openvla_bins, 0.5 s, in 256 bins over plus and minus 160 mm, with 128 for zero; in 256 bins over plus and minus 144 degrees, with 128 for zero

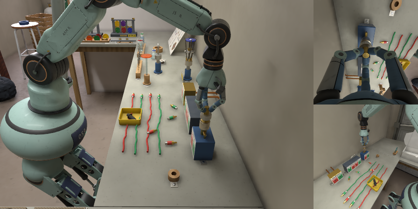R 174 11 781, 0 86 52, -90 -22 36, 12, tips 0 -14 145, 12 7 145, -13 7 145. Camera 618, 0 -86 -52

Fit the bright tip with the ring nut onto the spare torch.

128 128 128 128 128 128 57 128 109 133 150 139 136 107 139 136
